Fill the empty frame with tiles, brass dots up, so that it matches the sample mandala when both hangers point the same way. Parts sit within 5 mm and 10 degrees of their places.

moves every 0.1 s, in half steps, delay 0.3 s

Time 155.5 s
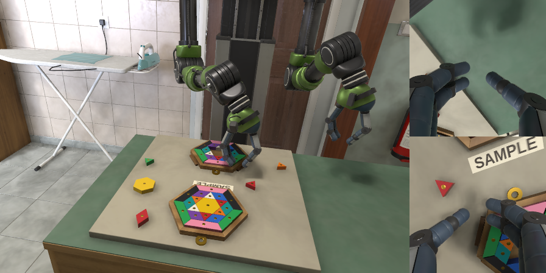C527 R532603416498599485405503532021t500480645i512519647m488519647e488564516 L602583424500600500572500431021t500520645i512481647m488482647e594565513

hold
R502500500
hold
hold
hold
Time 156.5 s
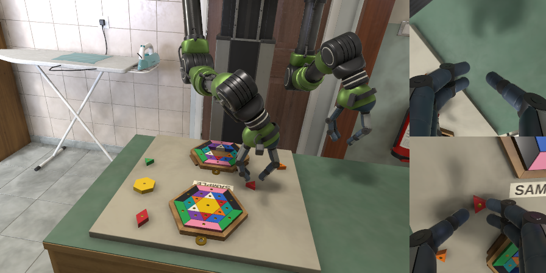C527 R539604405500600499401500511021t500480645i512519647m488519647e496556490 L602583424500600500572501431021t500520645i512481647m488482647e594565514

hold
hold
R498502502
hold
hold
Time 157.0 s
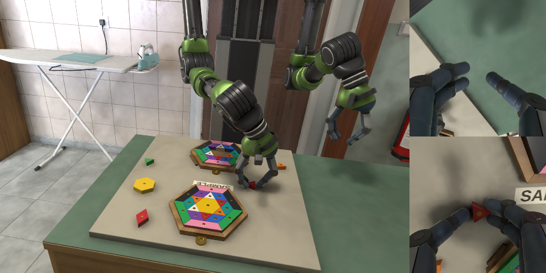C527 R539610405500600501401500510021t500480645i512519647m488519647e496555489 L602583424500600500572501431021t500520645i512481647m488482647e594565514

hold
Rt500505500i500495500m500495500
hold
Rt500505500i500495500m500495500
Rt500505500i500495500m500495500
Rt500505500i500495500m500495500
Rt500499500i500494500m500499500
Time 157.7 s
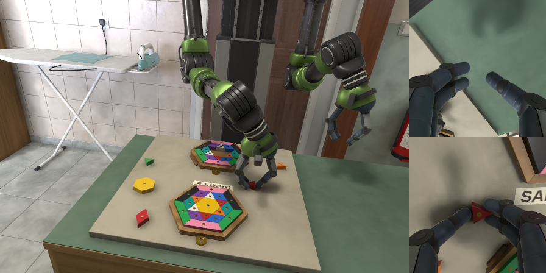C527 R539611405500600501401500510015t500484645i512516647m488516647e496556489 L602583424500600500572501431021t500520645i512481647m488482647e594565514

Ri500493499
Ri500493499
Rt500504499i500498499m500497499
Rt500508498i500496498m500495499
Rt500509497i500494497m500494498
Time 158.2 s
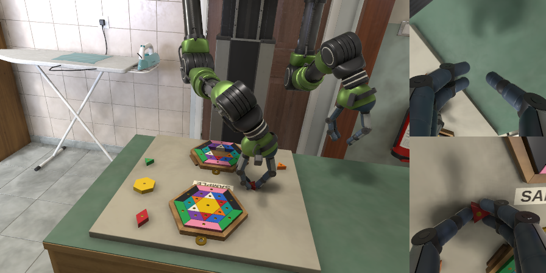C527 R539610405500600501401500510010t500485646i512511648m488513647e496556489 L602583424500600500572501431021t500520645i512481647m488482647e594565514

Rt500507498i500494497m500495498
R498494502t500505498i500495498
R498486502
R498472502
R500462502
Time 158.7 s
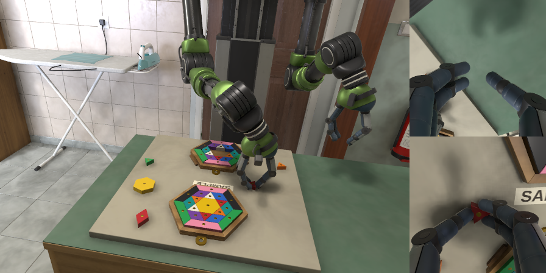C527 R539611405500600501401500510007t500486646i512509647m488511647e496556489 L602583424500600500572501431021t500520645i512481647m488482647e594565514

R496460511500504498500
R489466527503512493500
R476476558507524486500
R461478592511536477500
R450482619516546472500
